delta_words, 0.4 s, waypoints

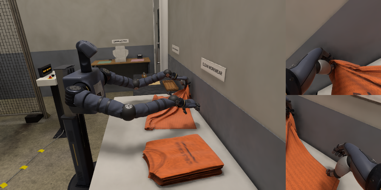R 308 569 1140, 26 88 39, 90 -37 24, 60, tips 15 9 124, 21 84 125, 4 84 125, -12 85 122, -28 87 109. L 371 530 1526, 40 92 2, -92 40 -4, 0, tips 16 -49 122, 19 -61 126, 3 -56 126, -13 -52 122, -27 -53 109. Base. Camera 1499, -2 36 93, 100 5 0

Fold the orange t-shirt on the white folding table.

R left 2 up 2 near 1 tipaway 0t500500500i500500500m500500500r500500500l501500501 L left 3 up 17 tipright 1t503479489i501520492m501507496r500500500l500499500 B500500500
